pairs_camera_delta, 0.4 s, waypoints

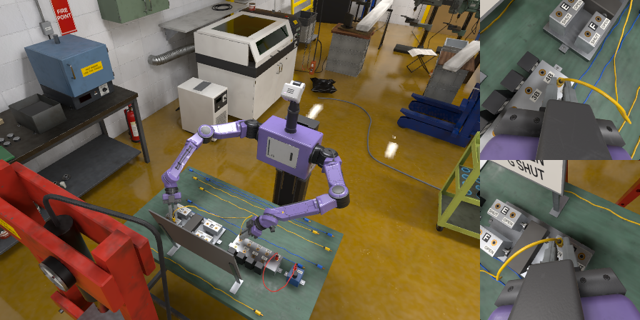R -355 300 1646, 8 100 2, -99 8 -14, 15. L 14 388 1580, -65 55 53, 9 -63 77, 15. Base. Camera 2244, 2 -77 -64

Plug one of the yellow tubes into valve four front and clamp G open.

R: position x=+1 y=+11 z=+10 rotation rx=+0.4 ry=-0.2 rz=-0.1 grip=-15 | L: position x=+0 y=+12 z=+10 rotation rx=+0.0 ry=+0.6 rz=-0.5 grip=-15 | base forward=+0 left=+0 turn_left=+0.0
